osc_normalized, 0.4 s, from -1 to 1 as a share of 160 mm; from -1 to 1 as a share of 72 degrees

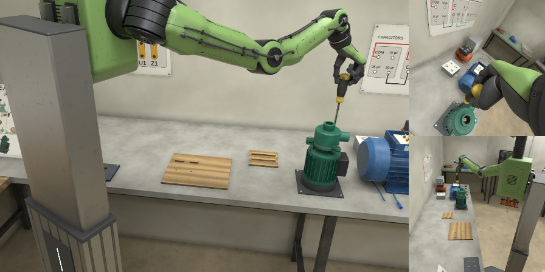R 695 -449 385, 2 12 -99, 64 -76 -8, 25, tips 15 26 124, 25 64 125, 6 68 124, -10 43 56. Base. Camera -530 -760 767, 72 52 -46, 60 -80 2

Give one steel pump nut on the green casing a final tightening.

[-0.012, -0.005, -0.005, 0.098, -0.215, -0.313, 0.78, 0.000, 0.000, 0.000, 0.000, 0.000, 0.000, 0.000, 0.000, 0.000, 0.000, 0.000, 0.000, 0.000, 0.000, 0.000]
